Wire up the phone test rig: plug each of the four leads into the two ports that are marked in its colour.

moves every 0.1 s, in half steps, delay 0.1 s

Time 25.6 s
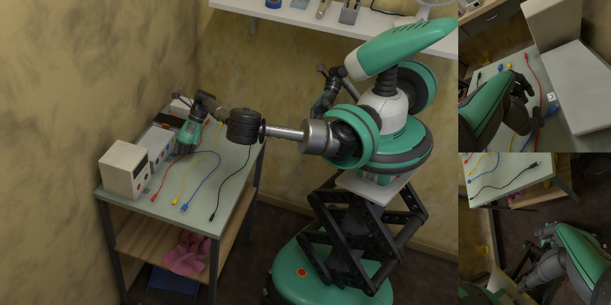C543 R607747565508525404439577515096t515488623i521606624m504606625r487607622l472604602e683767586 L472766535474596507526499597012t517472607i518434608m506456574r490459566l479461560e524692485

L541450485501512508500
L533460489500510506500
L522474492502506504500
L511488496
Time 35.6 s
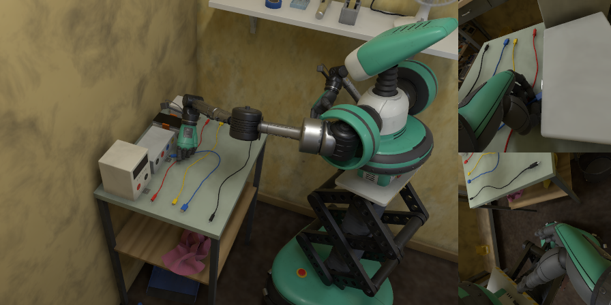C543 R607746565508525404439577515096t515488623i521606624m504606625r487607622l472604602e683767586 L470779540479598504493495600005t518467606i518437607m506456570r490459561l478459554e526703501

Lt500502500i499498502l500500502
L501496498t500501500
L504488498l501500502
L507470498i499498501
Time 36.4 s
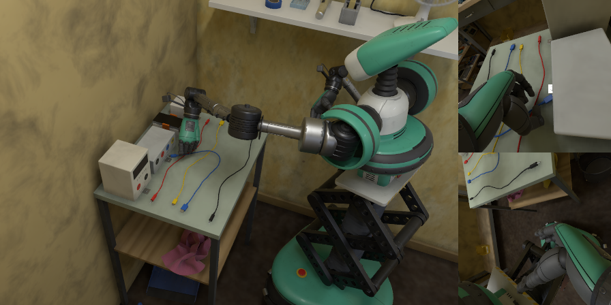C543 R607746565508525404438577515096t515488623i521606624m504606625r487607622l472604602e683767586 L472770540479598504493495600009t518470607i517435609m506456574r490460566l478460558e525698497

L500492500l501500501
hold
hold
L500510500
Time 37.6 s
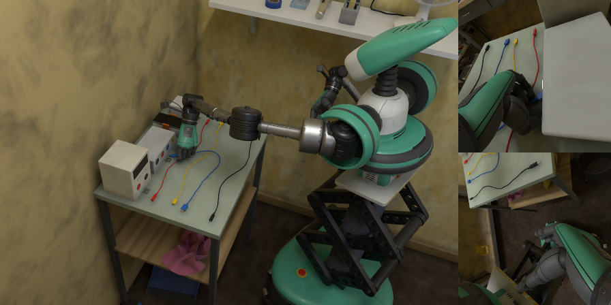C543 R607746565508525404439577515096t515488623i521606624m504606625r487607622l472604602e683767586 L470779541480598504493495600009t518470607i518436607m506456574r490460566l479461559e526703501

hold
Li500500501
hold
Lt500497500i500502501
Lt499495500i500504501
Lt500495500
Li501505501
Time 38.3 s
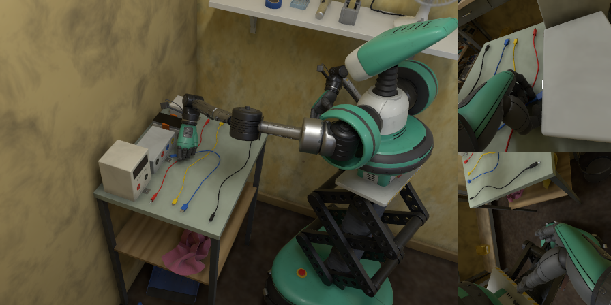C543 R607746565508525404438577515096t515488623i521606624m504606625r487607622l472604602e683767586 L470779540480598503493495600006t518468607i518437607m506456574r490460566l479461559e526703501

L499506502
Li501505500
Lt500499500i501506500
Lt500498500i500503500
Lt500498500i499500500
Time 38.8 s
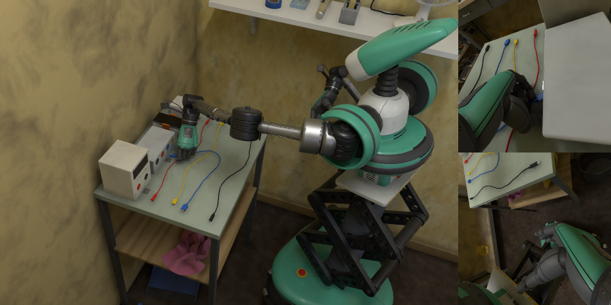C543 R607746565508525404438577515096t515488623i521606624m504606625r487607622l472604602e683767586 L470779540480598503493495600001t518465607i518440608m506456574r490460566l479461559e526703501

Lt500497500
Li500499500
Lt500498500
Lt500497500
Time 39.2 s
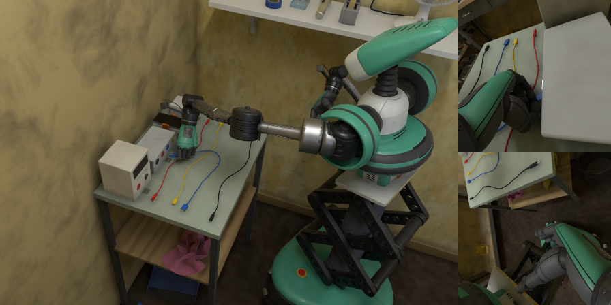C543 R607746565508525404439577515096t515488623i521606624m504606625r487607622l472604602e683767586 L470779540480598503493495600000t518461607i518440608m506456575r490460566l479461559e526703501

hold
Lt500497500
Lt500497500
Lt500497500
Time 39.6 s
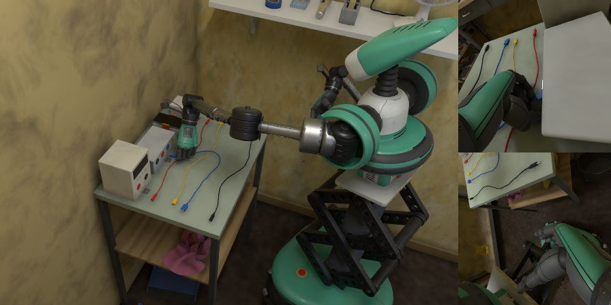C543 R607746565508525404438577515096t515488623i521606624m504606625r487607622l472604602e683767586 L470779540480598503493495600000t518459607i518440608m506456575r490460566l479461559e526703501

Lt500497500
Lt500500499i500501500
Lt500498498i500504499m500500497r500499498l500500498
Li500505498r500500497
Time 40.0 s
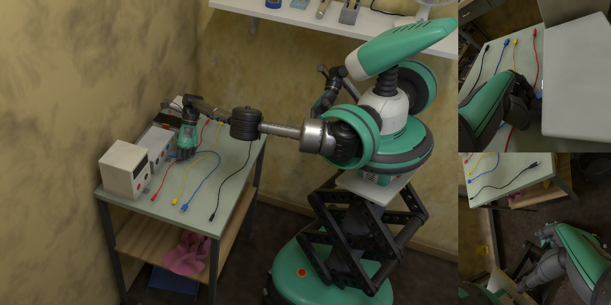C543 R607746565508525404438577515096t515488623i521606624m504606625r487607622l472604602e683767586 L470779540480598503493495600000t518457606i518439607m506456574r490460566l479461559e526703501

Lm500500497l500500497
Lm500500497r500500497
Lm500500497r500500497l501499498
Lm500500497l501499498
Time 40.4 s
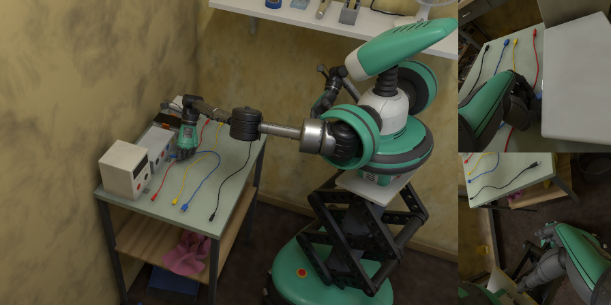C543 R607746565508525404438577515096t515488623i521606624m504606625r487607622l472604602e683767586 L470779540480598503493495600000t518457606i518440607m507456570r490460562l479460556e526703501

Lm500500497r500499497l500499498
L504500501r500499498
L508496499
L515488497r500499501e496480483
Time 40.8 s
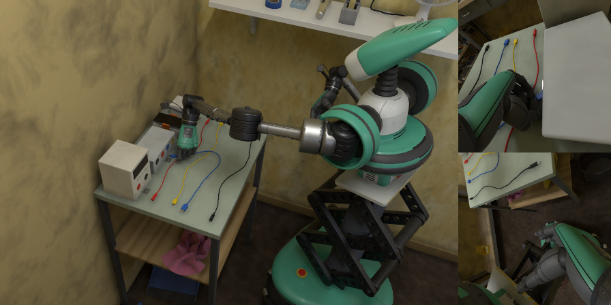C543 R607746565508525404439577515096t515488623i521606624m504606625r487607622l472604602e683767586 L470779540480598504493495600000t518457606i518441607m507456567r490459559l478459554e526703501

L522478492m500500501l501501501
L526472491r500499500l501500500
L527472489m500500499r500499499l500500499
L526476491500504500500r500499498
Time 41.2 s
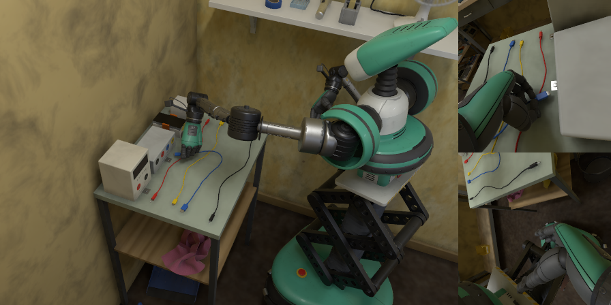C543 R607746565508525404439577515096t515488623i521606624m504606625r487607622l472604602e683767586 L475775539480598504493495600000t518457606i518442607m507456568r490459560l479460554e525699496

L525478489500508500500m500499498
L527488486498516499500r500500498l500499499
L527496483498526499500t500497498m500500499
L524504481497534500500m500500499
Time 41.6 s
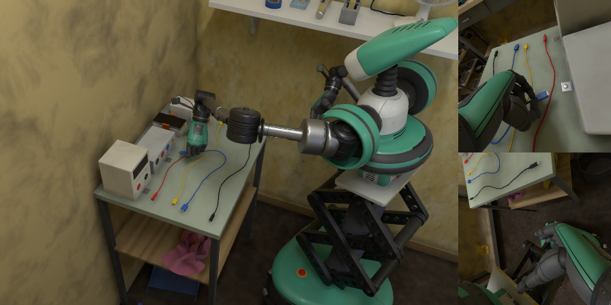C543 R607746565508525404439577515096t515488623i521606624m504606625r487607622l472604602e683767586 L479771537480598505499495600000t518457606i518442607m507455566r490458558l478459553e524695489

L524504481497538500500
L524508481497540500500r500500501l501501500
L524506481497540500500m500500501
L524508481497540500500t501496498i501504499
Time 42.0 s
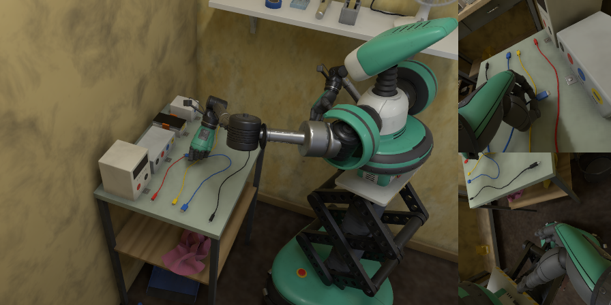C543 R607746565508525404439577515096t515488623i521606624m504606625r487607622l472604602e683767586 L485772532481598509529497596000t518457606i518442607m507455565r490458558l478459553e524693479

L523508482497538500500i501504498
L521512484497534500500t501495497i501505498r500500499
L517514486497528500500t501494496i501506497m500500499l500499500
L511518491499518502500t500495497i500505498m500500498r499499498l500499499
